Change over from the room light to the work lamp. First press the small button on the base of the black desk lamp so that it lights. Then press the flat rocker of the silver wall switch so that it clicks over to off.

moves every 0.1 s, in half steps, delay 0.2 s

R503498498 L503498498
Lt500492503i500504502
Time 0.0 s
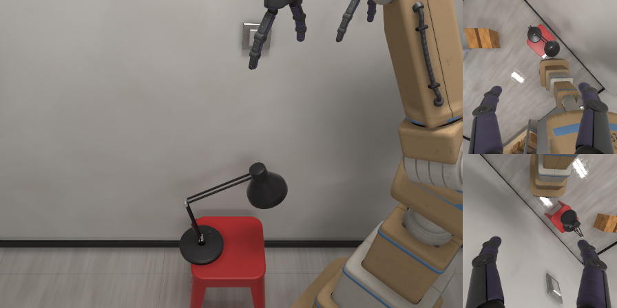C546 R583626491500600500431500428126t500426646i500574647e641554485 L526606428500600500569500572126t500575646i500426647e556545381

Lt500463510i500514506
Lt500430507i500537510
Lt500408490i500558508
Lt500420476i500547504
Lt500453478i500529500
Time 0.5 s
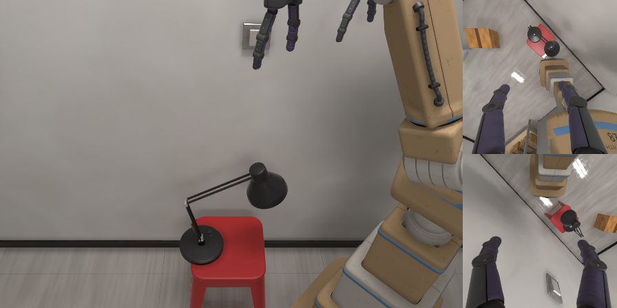C546 R583626491500600500431500428126t500426646i500574647e641554484 L526606428500600500569500572063t500526657i500446654e556545381

hold
Lt500490493i500519498
Lt500495495i500525490
Lt500511501i500525473
Lt500517500i500518456
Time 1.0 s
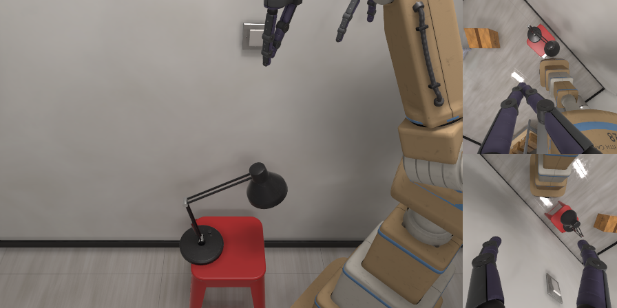C546 R583626490500600500431500428126t500426646i500574647e641554484 L526606428500600500569500572000t500478644i500469657e556545381

Lt500519501i500513457
Lt500516503i500516465
Lt500509501i500501488
Lt500504501i500499496
Li500499498
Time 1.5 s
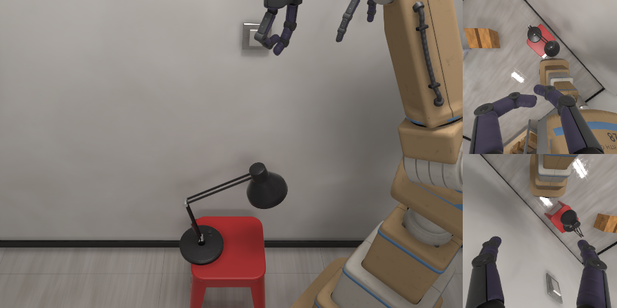C546 R583625491500600500431500428126t500426646i500574647e641554484 L526606428500600500569500572000t500498644i500488612e556545381

L496512500503502501500t500500501i500501497
L484530505506506499500
L472552507511510498500e437522467
L464570509516510500500e425534453
L462580510522508501500t500499501i500501499e414548446
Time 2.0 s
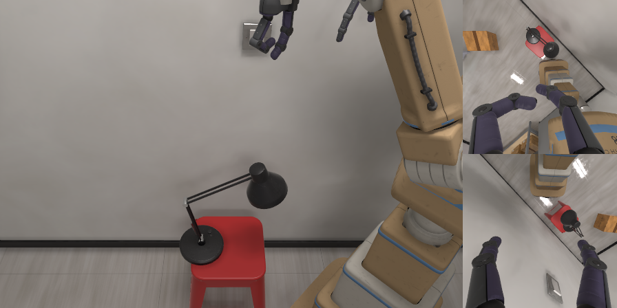C546 R584625491500600500431500428126t500426646i500574647e641554484 L524610429501600502572498570000t500501646i500488609e552546379

L464584509524504502500e413560444
L469584506526500506500t500499500
L473584506526500508500
L477582504526498508500
L479582503527498507500
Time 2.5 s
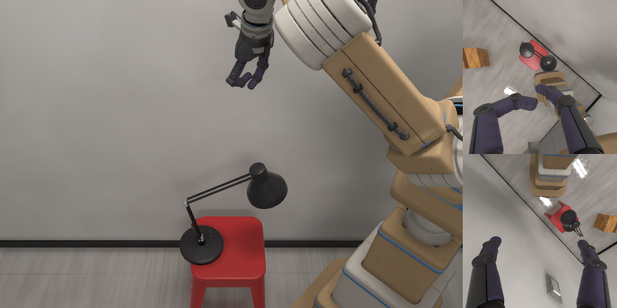C546 R583625490500600500431500428126t500426646i500574647e641554484 L514631432500598519575488565000t500500646i500489608e531559365

L480580502528498509500
L482580501527496510500e460576454
L484580500525496511500e464584461
L482578501526496513500
L483578498526494513500
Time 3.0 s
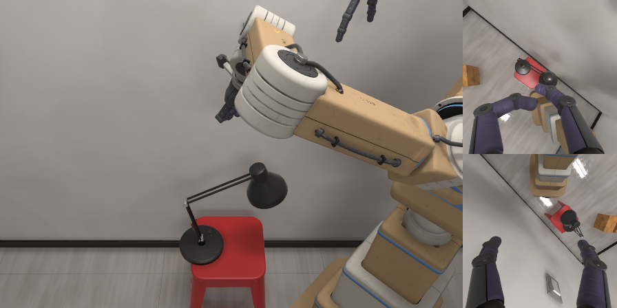C546 R583625490500600500431500428126t500426646i500574647e641554485 L507655434491590542575478563000t500500646i500489608e519576352

L485576497526492513500e484582461
L489566497521492513500e489576469
L493550495515492510500
L498526497510494506500
R505498501
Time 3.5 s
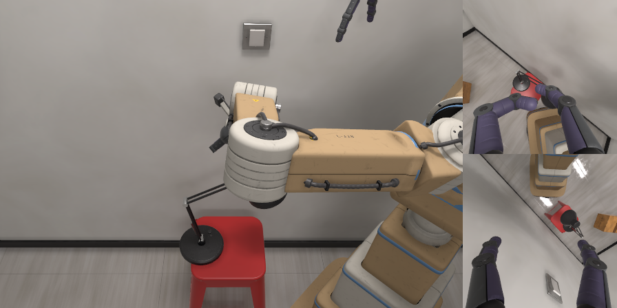C546 R583626490500600500431500428126t500426646i500574647e641554485 L502674434479579558574473562000t500500646i500489608e514596342

hold
hold
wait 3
L505494501
hold
hold
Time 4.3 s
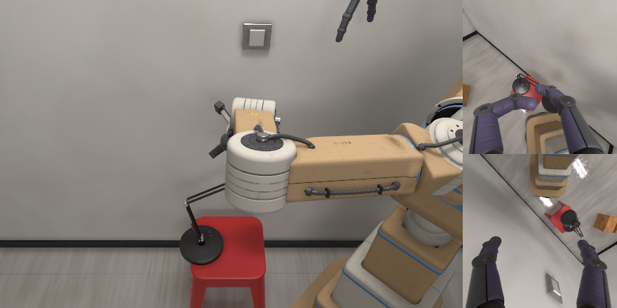C546 R583625490500600500431500428126t500426646i500574647e641554484 L502676434477576561573472563000t500500646i500489608e514600340

L504496500
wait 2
R504502500 L504500500
R504508500e492514502 L504506500e498520501
R504514500e492524502 L504514500e499532498
R504522500e491532501 L503522501e499540498
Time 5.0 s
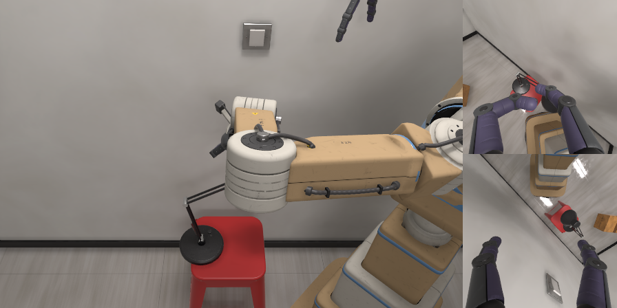C546 R583626491500600500431500428126t500426646i500574647e641554485 L502676434477576561573472563000t500500646i500489608e514600341

R504528500e491538501 L503526501e499542498
R506534499e491544501 L503530501e499548498
R506538499e491548501 L504536500e499552498
R504546500e490552503 L503544498e499556498
R504550500e491554508 L502548499e500558500
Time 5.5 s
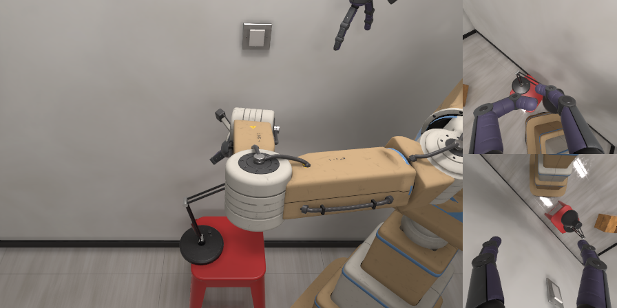C546 R583633491500600500431500428126t500426646i500574647e640562486 L502683434477576561573472563000t500500646i500489608e514610340

R504550500e491552508 L503548501e498556501
R504544500e493548504 L504542500e498550501
R506540499e493546500 L504538500e500548500
R506538499e495546499 L504536500e500548500
R504540500e493548500 L504538500e498550501
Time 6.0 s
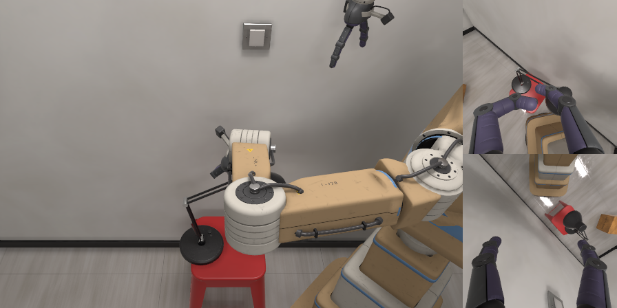C546 R583646491500600500431500428126t500426646i500574647e639575488 L502696434477576560573472563000t500500646i500489608e514625339

R504542500e491548501 L503540501e498550501
R504540500e493546500 L503538501e498548501
R504540500e493548500 L503538501e498548501
R504542500e492550502 L503542498e498550501
R504542500e491548501 L503540498e498550501
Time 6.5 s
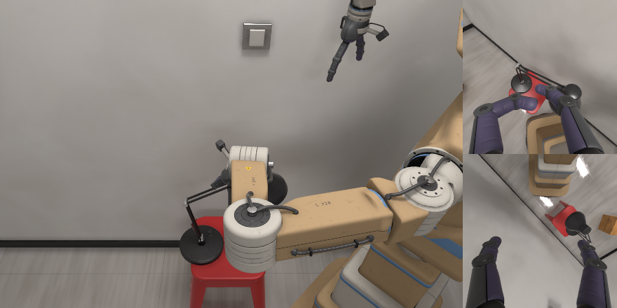C546 R583657491500600500431500428126t500426646i500574647e639587489 L502707434477576560573472563000t500500646i500489608e514637339

R504540500e493546500 L503538501e498548501
R503540498e493546500 L503540501e499548503
R504542500e494546501 L503538501e498548501
R504540500e495544499 L502538499e498548501
R504542500e496546500 L503542498e498550501
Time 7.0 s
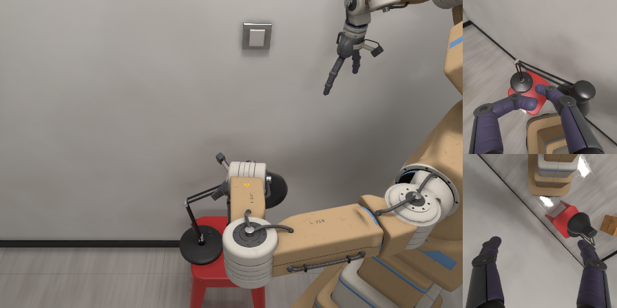C546 R583668490500600500431500428126t500426646i500574647e638599490 L502719434477576560573472563000t500500646i500489608e513650339

R503542498e493546500 L504542500e498552501
R504540500e493544500 L503538501e499548503
R504540500e495544499 L503536501e499546503
R504544500e496546500 L504540500e498550501
R504544500e495546503 L503544501e498552501
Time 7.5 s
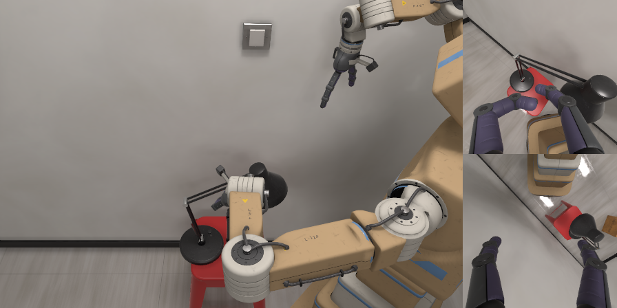C546 R583679490500600500431500428126t500426646i500574647e638610491 L502730434477576560573472563000t500500646i500489608e513663338

R504542500e495546503 L503542501e498550504
R504538500e496544500 L503536501e498546501
R504540500e496544500 L504538500e498550501
R504542500e494544501 L502540499e498550501
R503544498e495546503 L502542499e498550501
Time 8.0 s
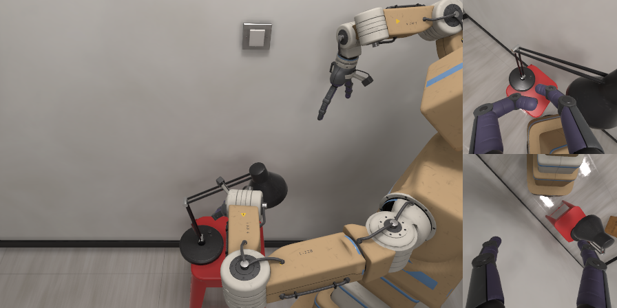C546 R583691491500600500431500428126t500426646i500574647e638622492 L502742434477576560573472563000t500500646i500489608e513676338

R503542498e494544501 L503540501e497550502
R504544500e493546504 L504544500e497552502
R503540501e495544503 L502540499e498550501
R503540501e494544501 L502538499e497550502
R504540500e495544503 L503538501e497550502
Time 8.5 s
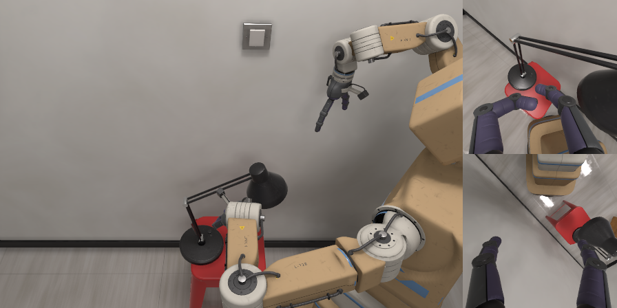C546 R583703490500600500431500428126t500426646i500574647e638633493 L502754434477576560573472563000t500500646i500489608e512689338

R504542500e495546503 L503540501e498550504
R504542500e495546503 L503540501e497552502
R504544500e493546504 L503542501e497554502
R503542498e494544506 L503540501e497554502
R503536498e495542503 L502536499e497550502
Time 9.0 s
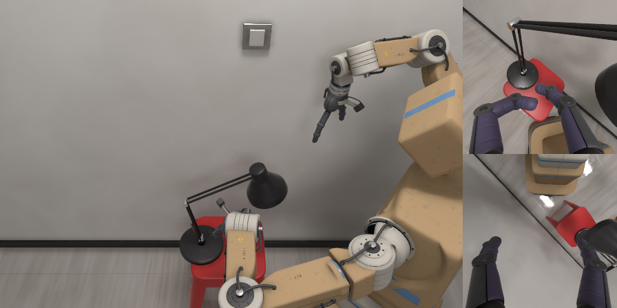C546 R583714491500600500431500428126t500426646i500574647e638645495 L502765434477576560573472563000t500500646i500489608e512702338

R504530500e495538499 L502528499e497546502
R504524500e495534496 L503522501e497542502
R503518501e496524498 L503516501e498532504
R504510500e495514499 L503508501e499522503
R504504500 Le499514503
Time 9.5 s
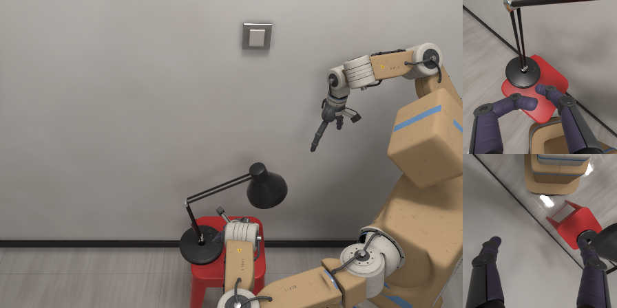C546 R583724490500600500431500428126t500426646i500574647e638655496 L502775434477576561573472563000t500500646i500489608e511715338

hold
hold
L499518503502494503500
L497540506505486504500
L497558511506478506500
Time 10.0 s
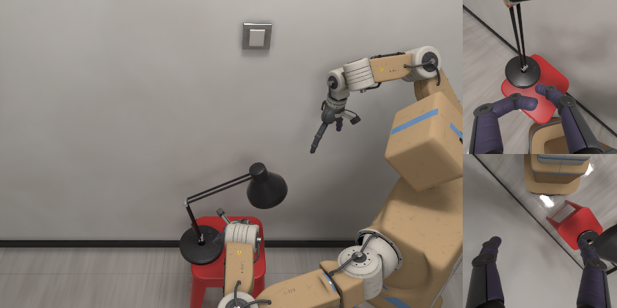C546 R583725490500600500431500428126t500426646i500574647e638656496 L502776434477576561573472563000t500500646i500489608e511718338

L496568514505472509500
L497576511503470510500
L500576504502468508500
L500570500504470507500
L502558499505474504500
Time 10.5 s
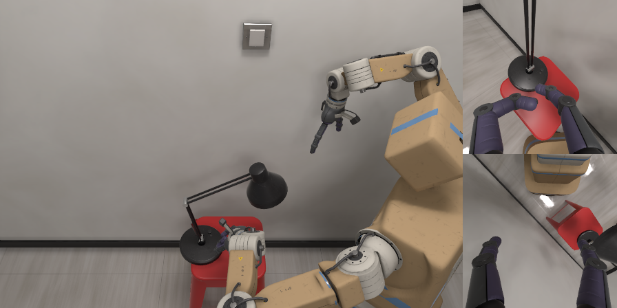C546 R583725491500600500431500428126t500426646i500574647e638656496 L500791437462573557561474575000t500500646i500489608e512728343

L500550500505478504500
L499540503505480504500
L500536507506482503500
L502534511507484505500
L503532512506486506500e503518545
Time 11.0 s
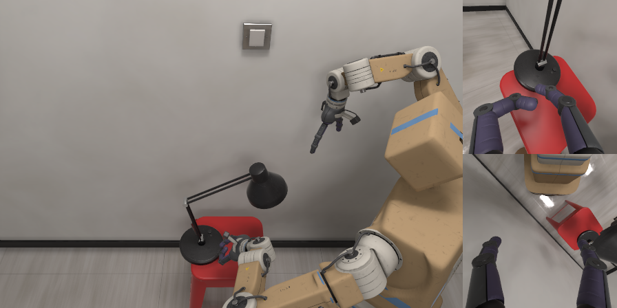C546 R583725490500600500431500428126t500426646i500574647e638656496 L499807437447569549544473586000t500500646i500489608e515740348

L502530515505486509500e499510558
L504530519506488510500e501508566
L506530519504488511500e505510573
L505528525505488516500e512512585
L505524532505488520500e522516591
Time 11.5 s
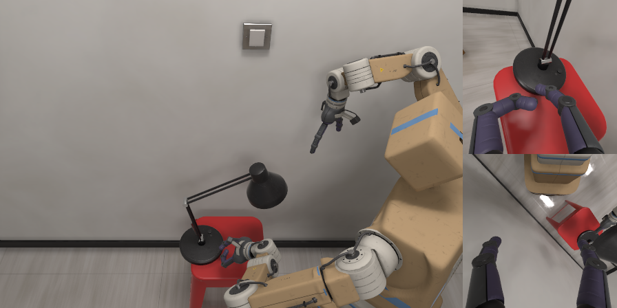C546 R583725491500600500431500428126t500426646i500574647e638656496 L499816440438565545534470589000t500500646i500489608e516745360

L502516547503486521500
L502510559499486519500
L502504547494490510500
L499500526492494502500
hold
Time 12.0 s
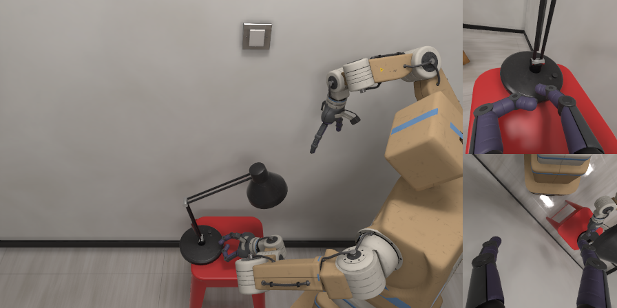C546 R583725491500600500431500428126t500426646i500574647e638656495 L499823451423551539528473592000t500500646i500489608e523750382

hold
L502498499
hold
L499498503500498500500
L486500520497494502500
L469502539496490505500
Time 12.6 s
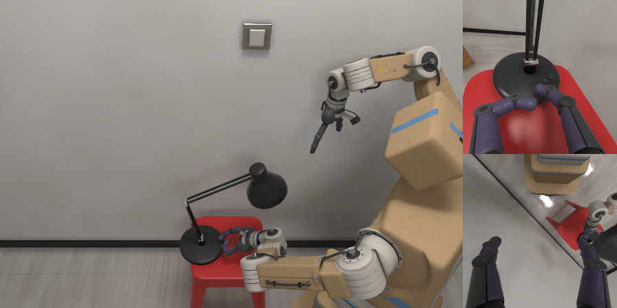C546 R583725491500600500431500428126t500426646i500574647e638656496 L498823455422552535526476594000t500500646i500489608e526752384

L462506547492486507500
L464508546492486507500
L471506538492486507500
L480504525494488506500
L491506512497492502500
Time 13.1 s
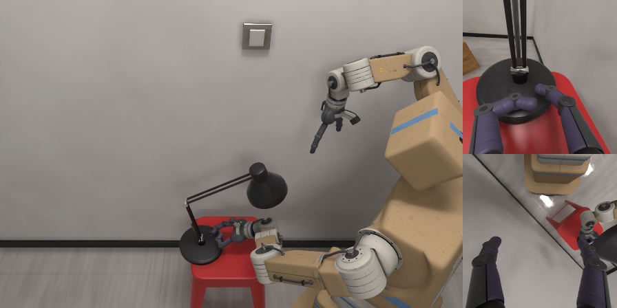C546 R583726491500600500431500428126t500426646i500574647e638656495 L490825464417549525518481597000t500500646i500489608e535757394

L499508503
L502510499
L502510499
L502508496
L502508496
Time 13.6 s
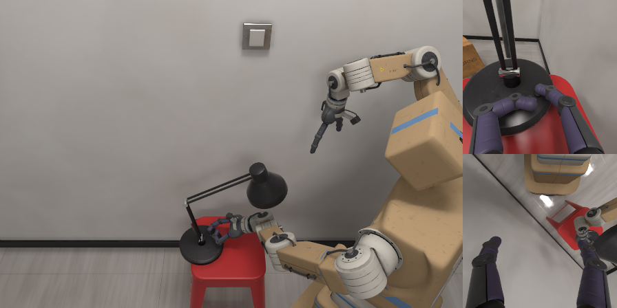C546 R584725491500600500431500428126t500426646i500574647e638656496 L487828467414548518512485598000t500500646i500489608e546758404

Lt500501501
L504508495
hold
Lt500502502
L504506495
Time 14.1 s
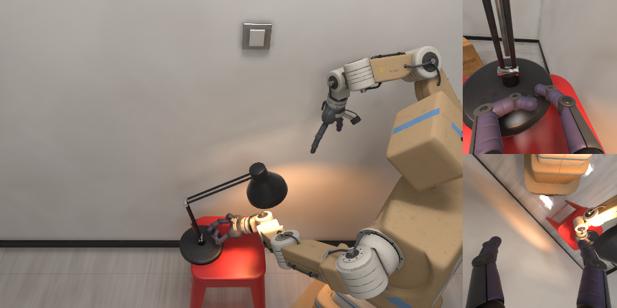C546 R584726491500600500431500428126t500426646i500574647e638656496 L487828468414547518512484598000t500499645i500489608e549758405

L502494496499500498500
L502480499500500500500t500502502
L510472494503498505500
L523470484506496510500
L537474472511498512500t500499499
L543478466513500511500
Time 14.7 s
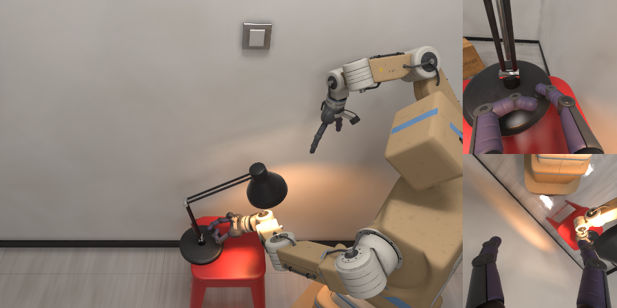C546 R583726491500600500431500428126t500426646i500574647e638656496 L488826467413546518511484598000t500501647i500489608e545758403

L539484459515502505500
L531486457515506498500
L519488452516508491500
L509486447515510487500
L495480443514508485500
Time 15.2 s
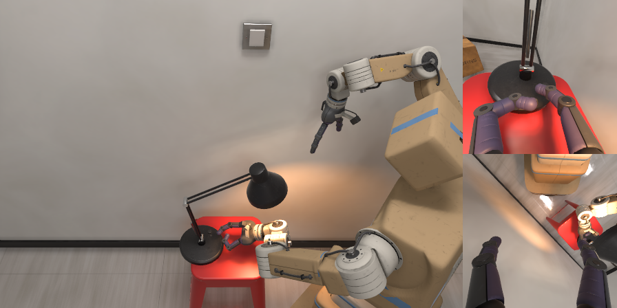C546 R584726491500600500431500428126t500426646i500574647e638656496 L498821459411540524514474595000t500500646i500489608e535756395

L487472441515508482500
L477456440517506481500
L468438440520504482500
L461420448522502483500
L458408455524502486500
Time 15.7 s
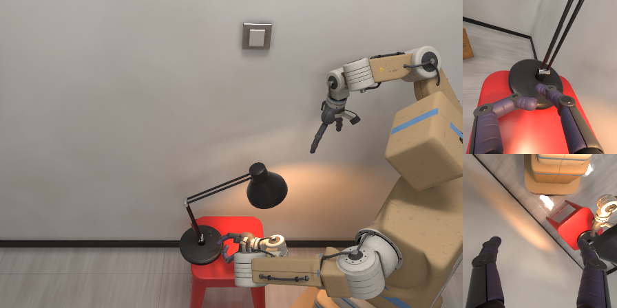C546 R583725491500600500431500428126t500426646i500574647e638656496 L496816444420548537516458589000t500500646i500489608e518743381

L461400465526500490500e474446407
L465396476527500494500e489468400
L469392486525502499500e497470414
L472388491525504504500e501470426
L477388500525504507500e505474437
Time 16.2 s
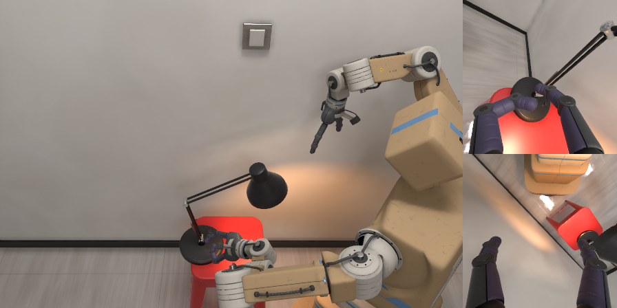C546 R583726490500600500431500428126t500426646i500574647e638656496 L486793434427549548510438578000t500500646i500489608e509727358

L481392504522506510500
L487390510523508512500
L496392516521510513500
L502390524521512513500
L510396529520514514500
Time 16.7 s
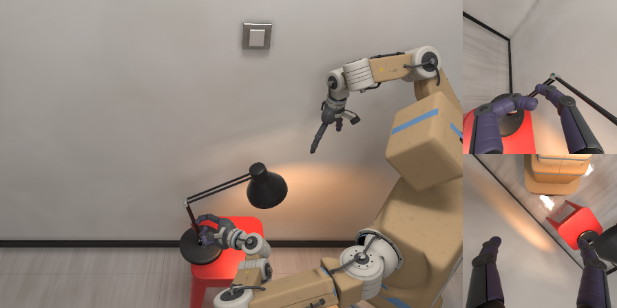C546 R583726490500600500431500428126t500426646i500574647e638656496 L480764434427533560517424563000t500500646i500489608e510719342

L515396535518516515500
L520400539518516515500e496476505
L526404545518518515500e494478513
L531408549516520516500e492480518
L534410555516520516500e491478528
